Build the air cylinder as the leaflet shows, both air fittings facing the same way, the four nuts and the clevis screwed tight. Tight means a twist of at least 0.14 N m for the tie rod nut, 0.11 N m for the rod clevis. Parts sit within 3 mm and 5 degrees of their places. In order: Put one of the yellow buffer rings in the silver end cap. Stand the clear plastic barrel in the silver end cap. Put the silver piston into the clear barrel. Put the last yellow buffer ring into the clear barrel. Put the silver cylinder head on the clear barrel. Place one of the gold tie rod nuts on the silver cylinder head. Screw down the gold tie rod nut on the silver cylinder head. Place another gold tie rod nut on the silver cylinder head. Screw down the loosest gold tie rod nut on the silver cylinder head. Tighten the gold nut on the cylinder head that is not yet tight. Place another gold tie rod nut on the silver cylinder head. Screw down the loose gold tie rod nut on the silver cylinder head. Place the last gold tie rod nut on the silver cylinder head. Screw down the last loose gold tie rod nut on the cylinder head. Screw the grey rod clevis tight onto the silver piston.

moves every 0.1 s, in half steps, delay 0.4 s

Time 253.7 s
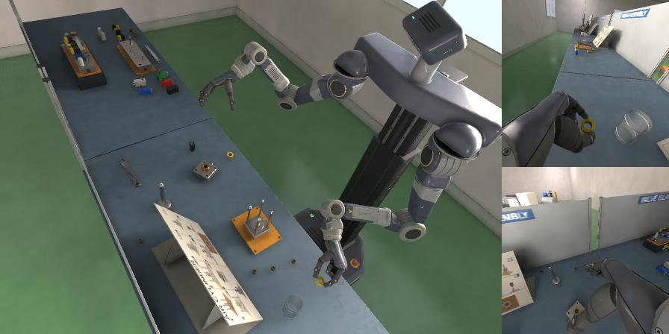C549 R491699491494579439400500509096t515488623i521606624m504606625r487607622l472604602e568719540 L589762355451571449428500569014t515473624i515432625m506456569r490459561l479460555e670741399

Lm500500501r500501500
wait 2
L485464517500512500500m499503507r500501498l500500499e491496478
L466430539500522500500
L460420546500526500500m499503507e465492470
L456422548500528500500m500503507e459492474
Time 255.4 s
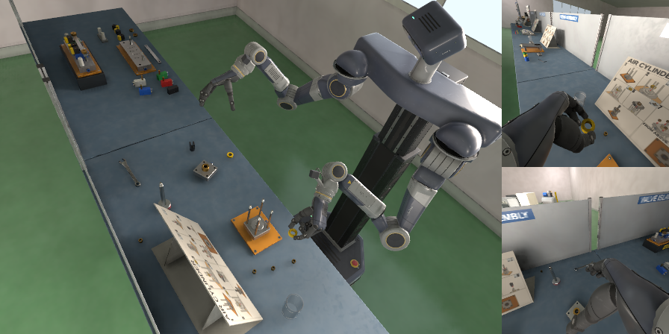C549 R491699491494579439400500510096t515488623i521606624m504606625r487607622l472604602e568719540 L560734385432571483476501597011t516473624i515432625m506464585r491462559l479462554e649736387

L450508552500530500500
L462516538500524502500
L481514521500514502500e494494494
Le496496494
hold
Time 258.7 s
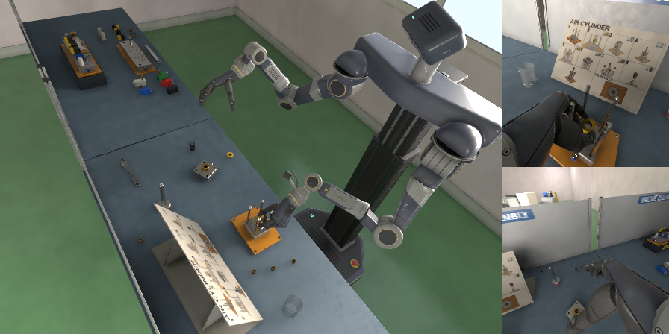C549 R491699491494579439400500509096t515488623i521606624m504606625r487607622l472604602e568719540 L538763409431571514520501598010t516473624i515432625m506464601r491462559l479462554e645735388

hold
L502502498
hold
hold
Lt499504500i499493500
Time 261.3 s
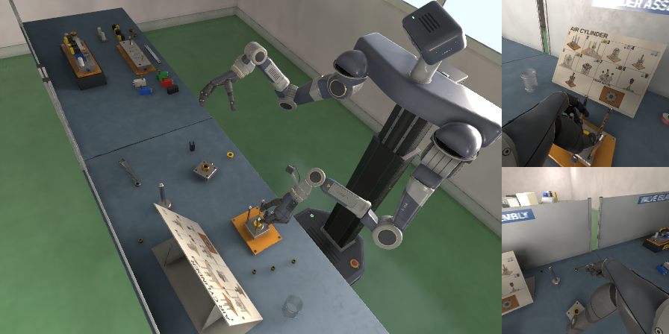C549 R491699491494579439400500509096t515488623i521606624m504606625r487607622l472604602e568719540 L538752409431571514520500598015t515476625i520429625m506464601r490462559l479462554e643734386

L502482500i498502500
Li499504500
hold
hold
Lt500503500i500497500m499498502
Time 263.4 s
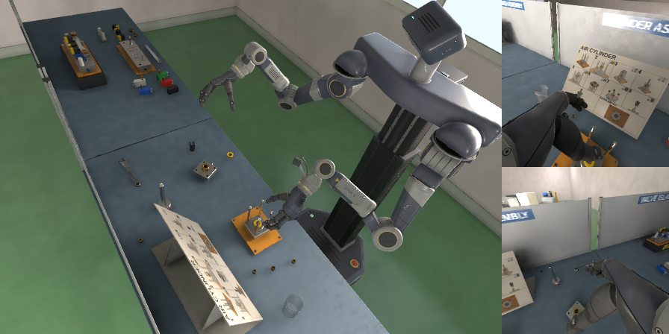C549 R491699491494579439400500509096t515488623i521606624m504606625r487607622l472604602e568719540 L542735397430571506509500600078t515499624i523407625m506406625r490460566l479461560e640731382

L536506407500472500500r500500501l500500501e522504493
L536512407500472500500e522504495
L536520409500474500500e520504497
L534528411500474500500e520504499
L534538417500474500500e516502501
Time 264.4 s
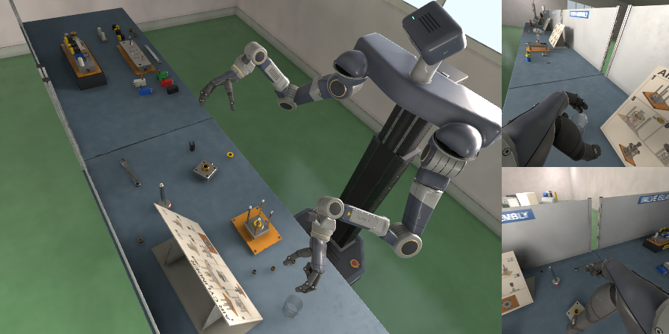C549 R491699491494579439400500509096t515488623i521606624m504606625r487607622l472604602e568719540 L561742346436572472459499591072t515497624i523410625m506410625r490460566l478461560e655733380

hold
L502498500
hold
hold
L502502500
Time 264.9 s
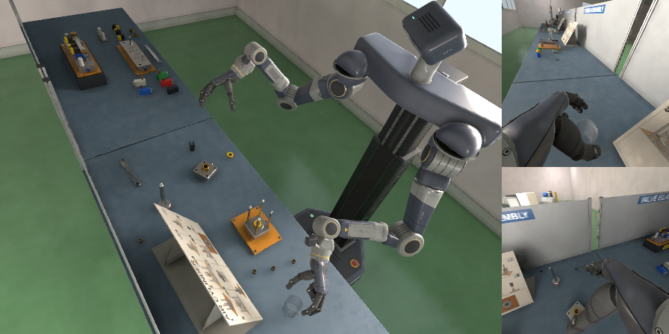C549 R491699491494579439400500509096t515488623i521606624m504606625r487607622l472604602e568719540 L565753335440572465449499586072t515497624i523410625m506410625r490460566l478461560e657735382

L502518500498498500500
L502534500
L502538500
L502532500e504500500
L504518500
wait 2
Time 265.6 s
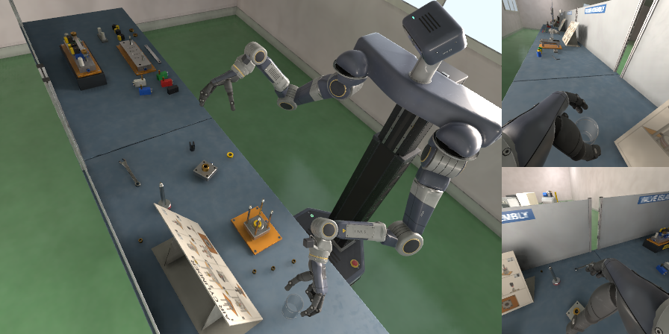C549 R491699491494579439400500509096t515488623i521606624m504606625r487607622l472604602e568719540 L564757335440572464448500586072t515497624i523410625m506410625r490460566l478461560e657735383

hold
L502500500t500494500i500507500m500505500
L502502500
L502502498t500494500i500507500m500505500
L502502498t500495500i500506500m500505500
L502502500t500495500i500506500m500505500
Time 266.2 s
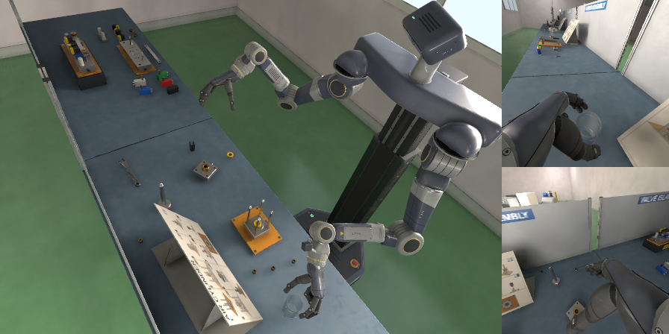C549 R491699491494579439400500509096t515488623i521606624m504606625r487607622l472604602e568719540 L565762335440572464448500586072t515497624i523410625m506410625r490460566l478461560e658736383

Lt500495500m500505500
Lt500496500i500504500m500505500
Lt500501500i500499500m500505500
Lt500499500i500500501m500501500
Lt500494500i500502500m500501500r500500499l501500499
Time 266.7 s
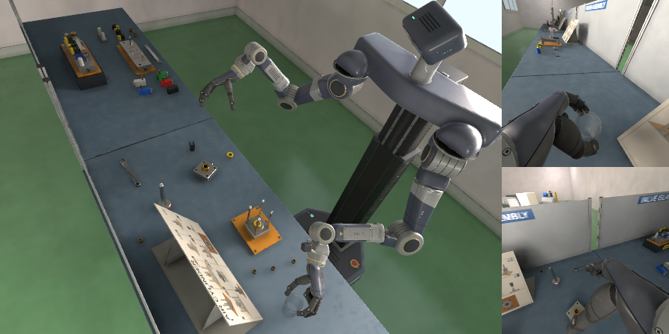C549 R491699491494579439400500509096t515488623i521606624m504606625r487607622l472604602e568719540 L564762335440572464448500586054t515488624i523421625m506419625r490460566l478461560e658736383

L502496500t500488499i500505500m500503499r500500497l501500497
L502470502500502500500t500487499i500506499m500504499
L500440506500504500500m500505499r500500497
L495420520500514500500t501488499i499507499m500507499r500500497l501500497
L488414538500524500500e501492484
L486412545500528500500r500500497e497490478
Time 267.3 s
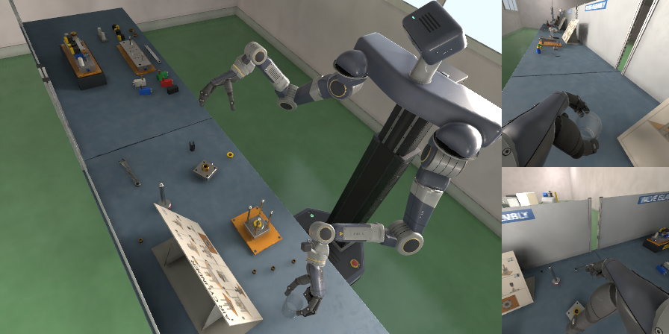C549 R491699491494579439400500509096t515488623i521606624m504606625r487607622l472604602e568719540 L564762335440572464448500586051t515487624i524422625m506421625r490460565l479461559e658736383

L484412547500530500500r500500497l500500498e491486476
L484414549500532500500e487484473
L482416551500534500500e483480471
L479426559500538500500r500499498l500499499e481480471
L475436569500544502500e483480473
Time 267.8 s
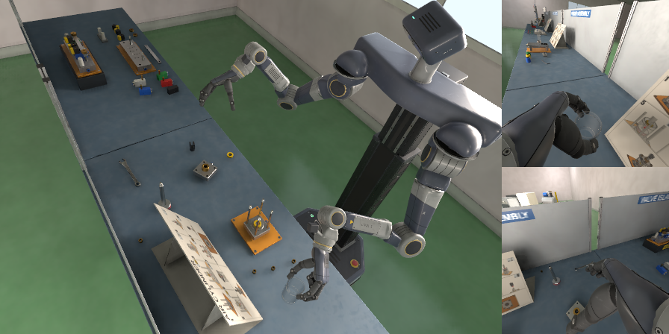C549 R491699491494579439400500509096t515488623i521606624m504606625r487607622l472604602e568719540 L562742343436572474462500593050t515487624i523422625m506421625r490460561l479461555e657734380

L471454579500550502500e489486479
L468472585500554500500r499499499l500499499e493488486
L466486587500556500500e494490490
L464494587500558500500e494490490
L464500589500558500500r500498499l500499499e491488488
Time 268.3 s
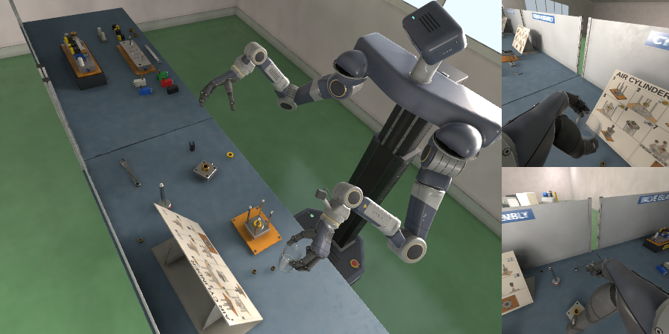C549 R491699491494579439400500509096t515488623i521606624m504606625r487607622l472604602e568719540 L555721359431572497496500600050t515487624i523422625m506421625r491459557l479460552e653729373

L464500591502558500500e485484483
L462500588502558502500e477478481
L464502585502554502500e471476483
L471512571500546500500e472482489
L478520553500534500500e480488495
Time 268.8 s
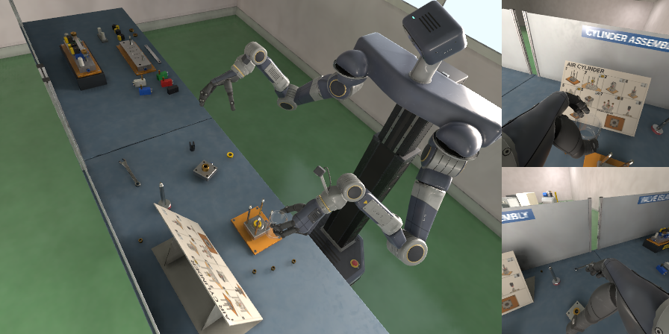C549 R491699491494579439400500509096t515488623i521606624m504606625r487607622l472604602e568719540 L545717385439573532548501588050t515487624i523422625m506421625r490458557l478459551e650725369

L489514530502518502500
L498506510502506502500
hold
hold
hold
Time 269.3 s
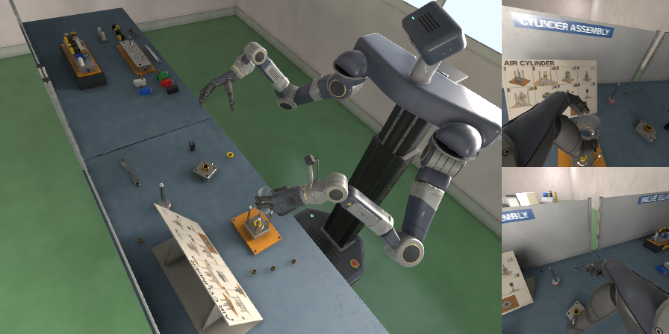C549 R491699491494579439400500510096t515488623i521606624m504606625r487607622l472604602e568719540 L537720407460573556582500558050t515487624i523422625m506421625r490457556l478458551e643720365

L504512498498500498500
L508528500496500496500
L508548500498500496500
L504562498
L504570498e527524519
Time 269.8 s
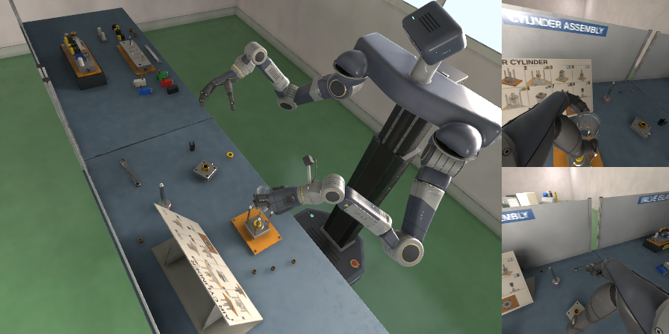C549 R491699491494579439400500509096t515488623i521606624m504606625r487607622l472604602e568719540 L536721408461572558583500555050t515487624i523422625m506421625r490457556l478458551e643720366

L504572498
L504572500t502487499
L502570500
L502554500
L504536498
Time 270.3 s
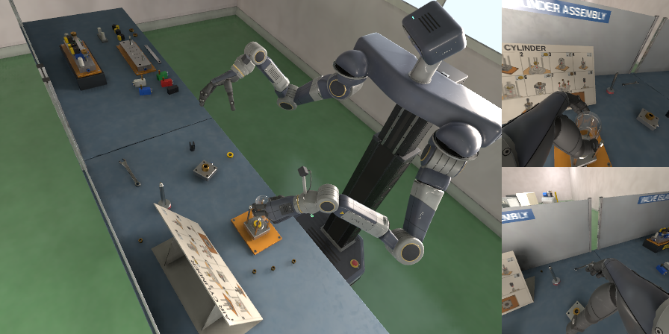C549 R491699491494579439400500509096t515488623i521606624m504606625r487607622l472604602e568719540 L537737408463574557583499555050t515487624i523422625m506421625r490457556l478458551e648726370

L504524498e506502502
L502516500
L502508500
hold
hold
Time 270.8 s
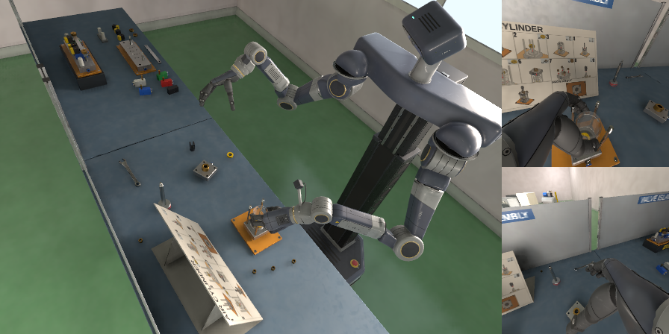C549 R491699491494579439400500509096t515488623i521606624m504606625r487607622l472604602e568719540 L537752408463574557583499555050t516487625i523422625m506422625r490457556l478458551e653731376

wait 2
Lt500494499i500503500m500503499
Lt501500500i500501500m500501500
Lt500502500i500498500m500498500
L504498500t500503500i500497500m500497500
Lt500503500i500496500m500496500
Lt500507500i500492500m500492500r500501502l500501501
Lt499506500i500490500m500493500r500503503l501503503
Lt499504500i500491500r500501505l501502505
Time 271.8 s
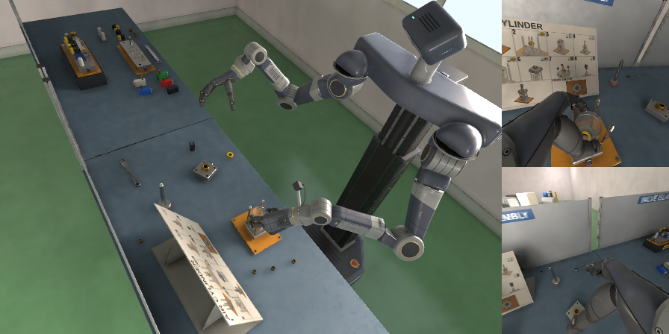C549 R491699491494579439400500509096t515488623i521606624m504606625r487607622l472604602e568719540 L537753408463574557583499555054t516489625i524421625m506420625r490457556l478458551e654731376

Li500497500r500501504
Ri499500500m500493500r500499500 Li500501500l500500502
Ri497500500m500467494r500480501l501492504 Lr500500502l500499503
Ri495500500m501444473r501448487l503463506 Li500502500r500500502
Ri495500500m502448456r502437457l507439486 Ll500500503
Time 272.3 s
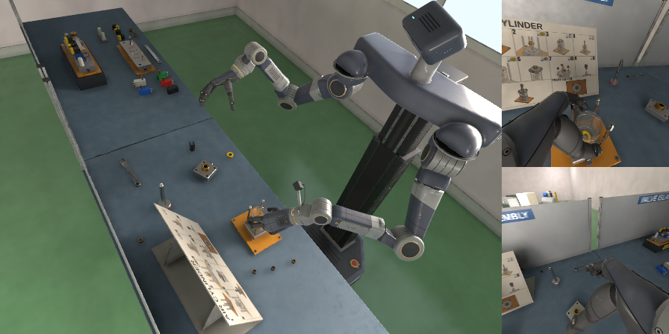C549 R491699491494579439400500509096t515488623i521606624m504606625r487607622l472604602e568719540 L537753408463574557583499555070t516495625i524409625m506412625r490459560l479461554e654731376

Rm501471460r502456447l507445457 Lr500500502
Rr502484459l505472453 Lr500500502
Rm501497492r501498486 Lr500500502
Rm501499494r500500498 Ll501500501
Rr500500498l500501497 Lr500501501
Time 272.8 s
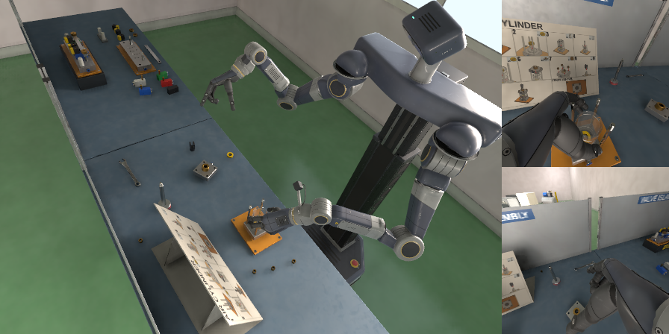C549 R491699491494579439400500510073t515488623i516605624m505547592r489546596l475553601e568719540 L537753408463574557583499555069t515496625i524411625m507412625r490459563l478460558e654731376

R493506484500502500500t500507502i500487502r500501496 L502480500
R472522455498508500500t500512502i500483502 L502438498
R453534432498514502500t500511501i500484501e481508469 L508410490e481476469
R447538424498516502500t500511500i500489500 L523412473498498500500e496476464
R449540424498516502500t500509500i500489500 L540430452e519482469
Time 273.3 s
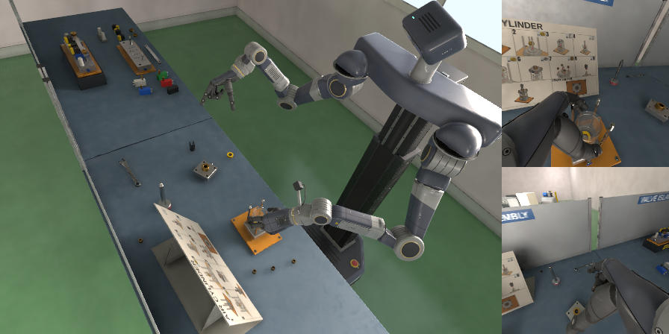C549 R491699491494579439400500510071t515488623i515605624m506543574r490540568l479539560e568719540 L537753408463574557583499555069t515496625i524411625m506412625r490460566l479461560e654731376

R449538424498514502500t500510500i500488500 L557452436500496498500e543492478
R449538424496516502500t500511500i500489500 L565466427500496498500e557496486
R449538426496516502500t500509500i500495500 L565472425498496500500e560496491
R449540426498516502500t500509500i500496500 L565474423498496500500e558494491
R447538424498516504500t500509500 L565474423498496498500
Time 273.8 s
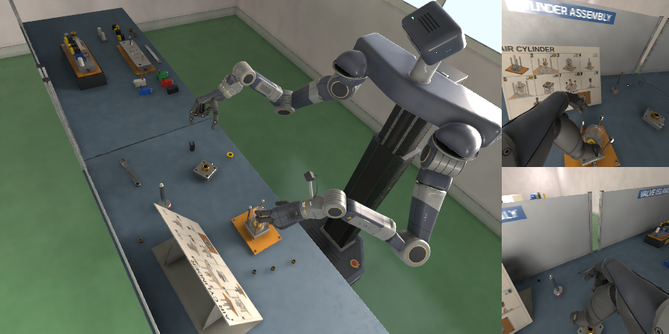C549 R477709473487577438402500522043t515505625i515582626m507543574r490540566l479539560e563720532 L543733401462574555582500557069t515496625i524411625m506412625r490460566l479461560e654726369

R447538424496516504500t500510498i501485497m500500499r500500499l500500499 L565474423498496498500
R447538426496516502500t500501500i500499500m500501500r500500501l500499500 L565472423498496498500
R447538428498516502500t500501500 L565472423498496498500e548484490
R449538428498516504500m500500501r500500501 L565472425500496498500e546480490
R457542438498514504500 L565474425500496498500e542482492
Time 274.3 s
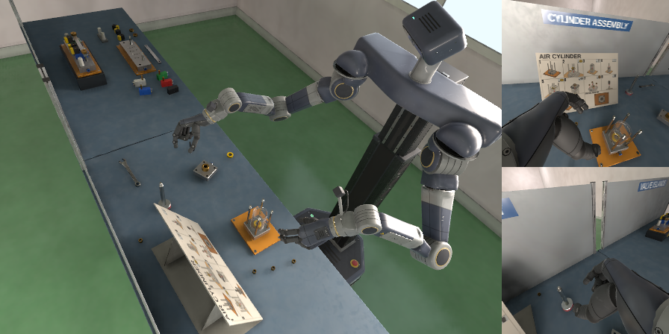C549 R462720452477575438406500535024t515519625i515572626m507543574r490540566l479539560e555719519 L560725380460575552580500561069t515496625i524411625m506412625r490460566l479461560e670726367

R468548457498510502500 L563474423498496500500e538482492
R481542475498506502500 L563472425498496500500e534480489
R492520492 L565472427498496498500e530478489
R498504500500502500500 L565472425498496498500e528476489
L563472425498494498500e526474489
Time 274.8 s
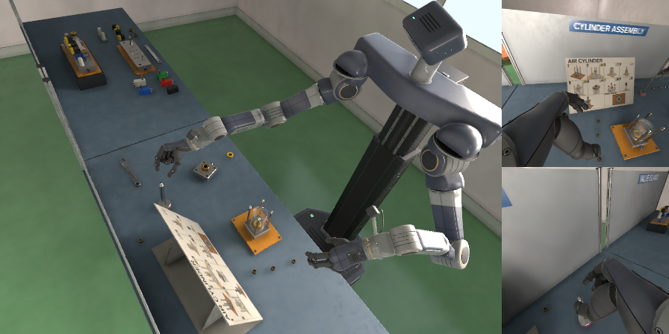C549 R448732433469574440411500546021t515521625i515572626m507543574r490540567l478539560e547714502 L578718358459577550577499564069t515496625i524411625m506412625r490460566l479461560e683722365

R502498502 L563474425e525472487
L563474425498496498500e521472485
L563472425498494498500e519470485
L563472427e517468483
L553478442498496500500e513472485
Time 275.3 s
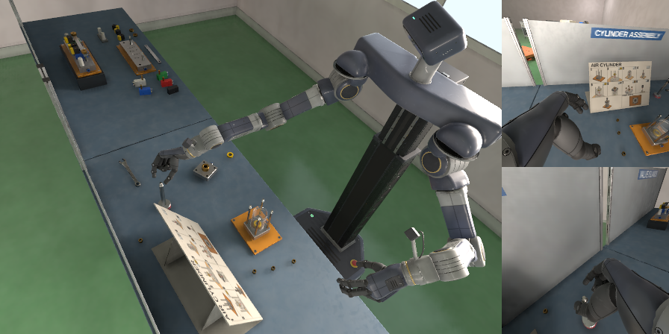C549 R446736431467573441412500548021t515521625i515572626m507543574r490540567l478539560e546713498 L595711337458578546574500568069t515496625i524411625m506412625r490460566l479461560e692716363

L525488471
L506496494
hold
hold
hold
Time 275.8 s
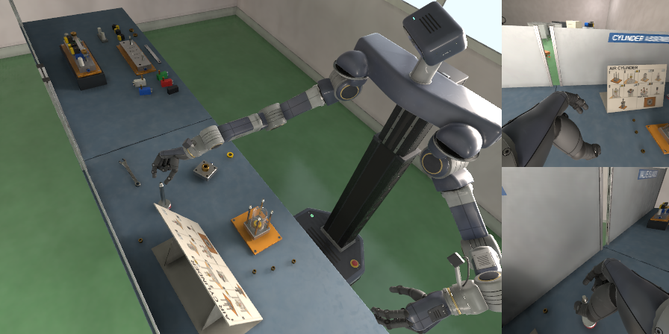C549 R446736431467574441412500548021t515521625i515572626m507543574r490540567l478539560e546713498 L610704318457579544571500570069t515496625i524411625m506412625r490460566l479461560e698708359

hold
hold
hold
R500500504 L500498504
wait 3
R502514502
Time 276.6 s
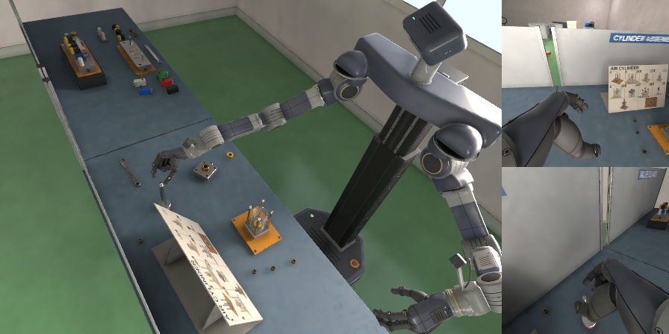C549 R446736431467573441412500548021t515521625i515572626m507543574r490540567l478539560e546713498 L610704318457579544571500570069t515496625i524411625m506412625r490460566l479461560e698708359

R502532502
R502540502498502500500
R502538502
R502532502
R502524504
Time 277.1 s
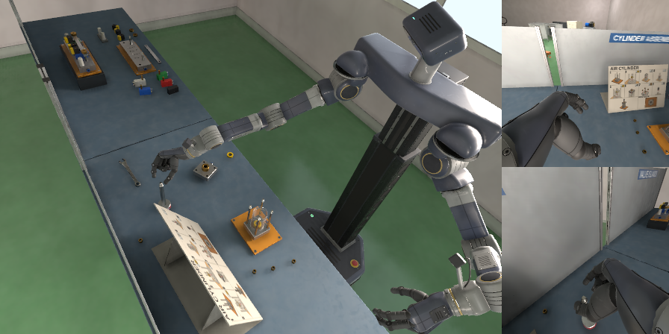C549 R446738431467574441412500548021t515521625i515572626m507543574r490540567l478539560e547713498 L610704318457579544571500570069t515496625i524411625m506412625r490460566l479461560e698708359

R500512504e498496502
R500504502
hold
R502498502
Rt500506500i500495500
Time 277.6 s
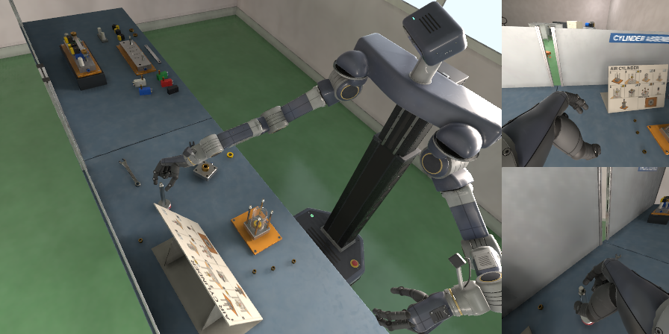C549 R446747431467573440413500549021t515521625i515572626m507543574r490540567l478539560e549716497 L610704318457579544571500570069t515496625i524411625m506412625r490460566l479461560e698708359

Ri500494500
R502500502t500506500i500494500
R502502502t500505500i500494500
R502502502t500505500i500494500
R502502502i500494500
R500502502t500505500i501494500
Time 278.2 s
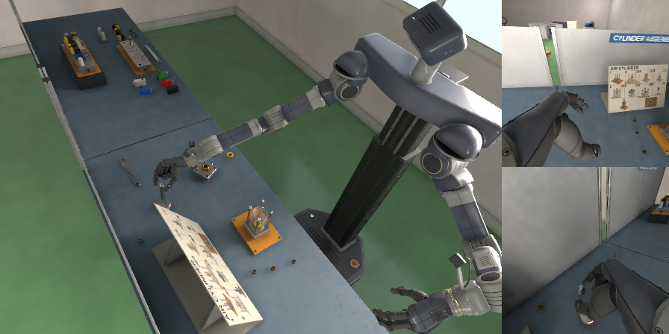C549 R446748431467573440413500549015t515525625i515568626m507543574r490540567l478539560e548715498 L610704318457579544571500570069t515496625i524411625m506412625r490460566l479461560e698708359

Rt500505500i501494500
Rt500503499i501496499
Rt500509497i501490496m500500498r500500498l501501498
Rt501516494i502484493m500500497r500500497
Rt502518494i503483493m500500497l501501497
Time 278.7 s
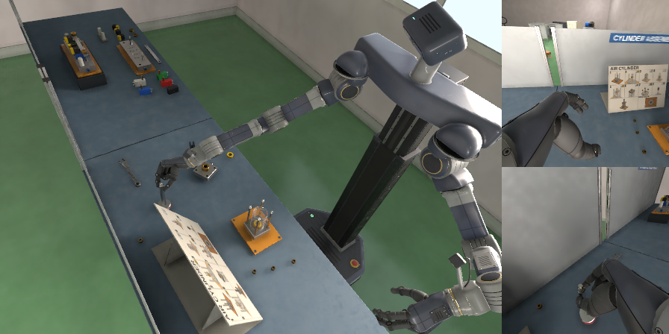C549 R446749431467573441413500549005t516531625i516560626m507543574r490540567l478539560e548716497 L610704318457579544571500570069t515496625i524411625m506412625r490460566l479461560e698708359

Rt501518494i503483494m500500497r500500497
Rm500500497r500500497l501500498
Rm500500497r500500497l500500498
Rm500500497r500500497l500500498
hold
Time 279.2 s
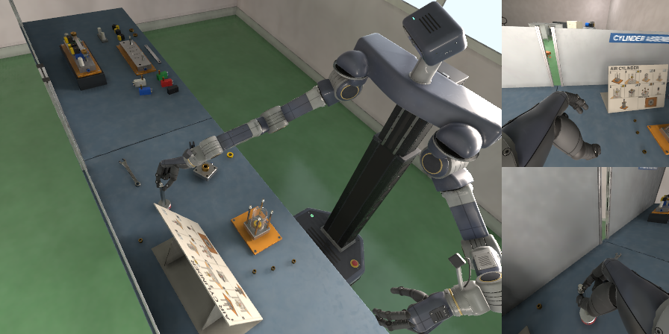C549 R446749431467573441413500549003t516533624i516558625m507543572r490540564l479540558e548716497 L610704318457579544571500570069t515496625i524411625m506412625r490460566l479461560e698708359

Rt502518494m500500497r500500497l500501498
R504492502
R506466502m500500497r500501497l500501498
R510434500500498502500
R528414497500494502500
R548408492500490500500i503483493m500501498r499501499l500501499e497496520
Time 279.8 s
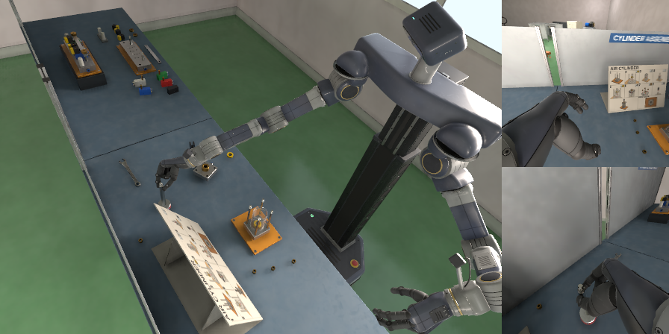C549 R446749431467573441413500549003t515533624i516558626m507544566r490540559l479540554e548716497 L610704318457579544571500570069t515496625i524411625m506412625r490460566l479461560e698708359

R556406490500490500500e497494520
R559406489500488500500e493492514
R561410489500488500500t504518494r500502499e492490510
R561410487500488500500e488484505
R567416485500488498500e490486502
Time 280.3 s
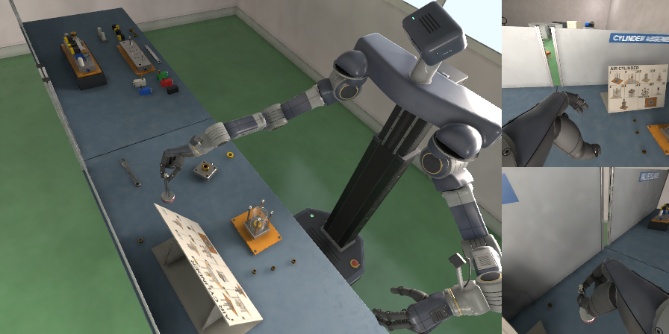C549 R453730430469573439411499545003t514533624i516558626m507544563r490541557l478541552e548715501 L610704318457579544571500570069t515496625i524411625m506412625r490460566l479461560e698708359

R577426485498486498500e492490502
R587442482498484500500e498498502
R595458480500482500500e504504500
R601476478500480500500e510512500
R603490476500480500500e514518501
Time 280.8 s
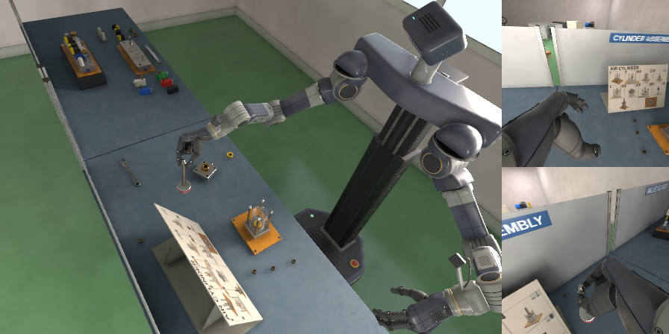C549 R470707426476573436406500535003t515533624i516558626m507545563r490543556l478542551e546713504 L610704318457579544571500570069t515496625i524411625m506412625r490460566l479461560e698708359

R603500476500480498500e516520497
R605504477500480498500e516520495
R605506479500480498500e518520495
R603508478500480500500t505518494e518520493
R601510478500480500500e518520491
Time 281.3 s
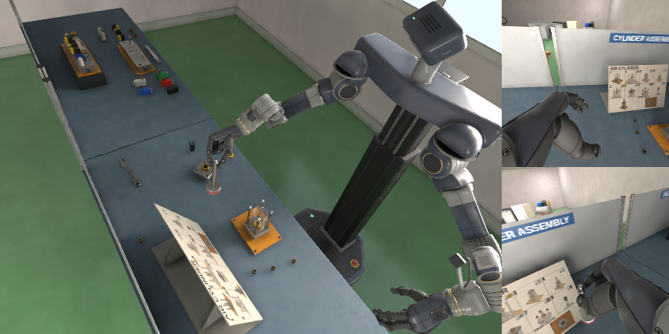C549 R497700419486573433402499519003t515533624i516558626m507545563r490543556l478542551e548715504 L610704318457579544571500570069t515496625i524411625m506412625r490460566l479461560e698708359

R599516478500482498500e521520489
R583524482500484498500e524522493
R561528489500488500500e526524501
R532518495
L500498504
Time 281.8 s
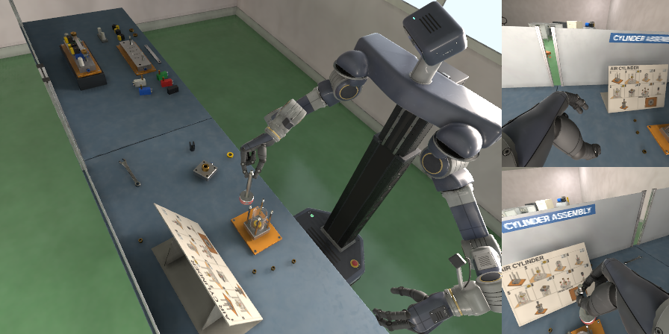C549 R525702413498573432400499501004t516533624i516558626m507545563r490543556l478542551e554721503 L610704318457579544571500570069t515496625i524411625m506412625r490460566l479461560e698708359

R502498504
hold
hold
R498518504500498500500
R496538504
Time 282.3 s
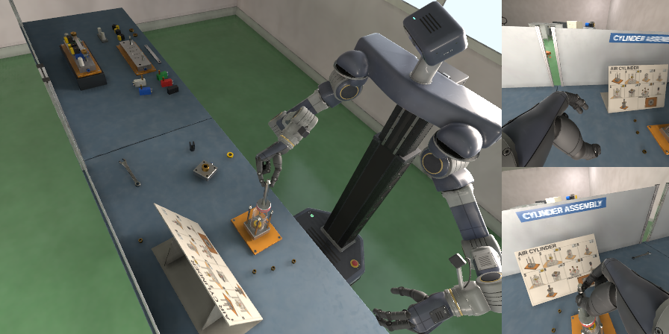C549 R536707410503573432400499495004t517533624i516558625m507545563r490543556l478542551e559726502 L610705318457579544571500570069t515496625i524411625m506412625r490460566l479461560e698708359

R498544504
R500542504
R502540504e537522518
R502542504e537520518
R500552504e549524516
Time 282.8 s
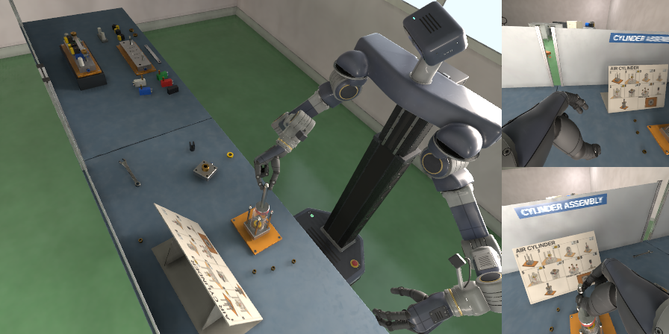C549 R536713410504573432400500494004t517533624i516558625m507545563r490543556l478542551e562729504 L610705318457579544571500570069t515496625i524411625m506412625r490460566l479461560e698708359

R500560504e560526513
R502554502e558522511
R504544502t502518494e548516506
R502530504e532510503
R500518504
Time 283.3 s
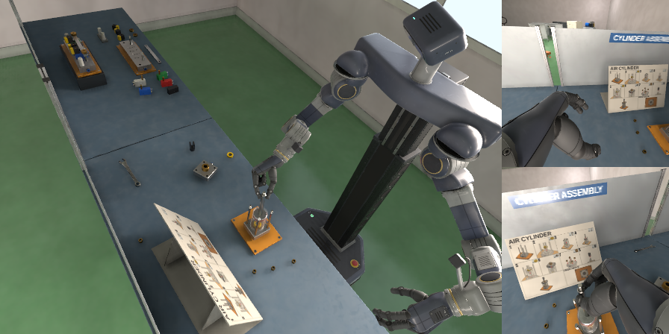C549 R536726410504573432400500494004t517533624i516558625m507545563r490543556l478542551e574735509 L610705318457579544571500570069t515496625i524411625m506412625r490460566l479461560e698708359

R500508504
hold
hold
hold
hold
